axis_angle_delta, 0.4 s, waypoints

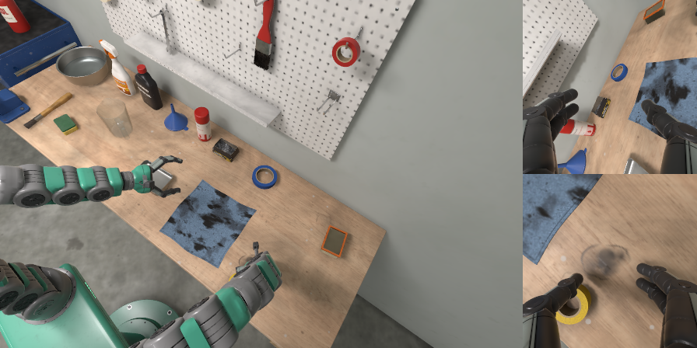R 629 -225 32, 12 24 -96, 84 -55 -3, 75, tips 0 -47 146, 12 45 147, -12 45 147. L 608 153 248, 86 -28 -43, -52 -47 -72, 89, tips 0 54 145, 12 -53 147, -12 -53 147. Camera 415 -353 1105, 41 31 -85, 70 -71 8

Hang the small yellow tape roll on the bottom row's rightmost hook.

right position: -0.2 -0.1 0.6; rotation: -0.55 -0.83 -0.01 0.4; gripper: 8.2; thumb: 0.0 -0.3 0.0; index: 0.0 0.4 0.0; middle: 0.0 0.4 0.0
left position: 0.0 0.0 0.0; rotation: -0.17 0.86 0.49 0.7; gripper: 9.0; thumb: 0.0 -0.1 0.0; index: 0.0 0.0 0.0; middle: 0.0 0.0 0.0
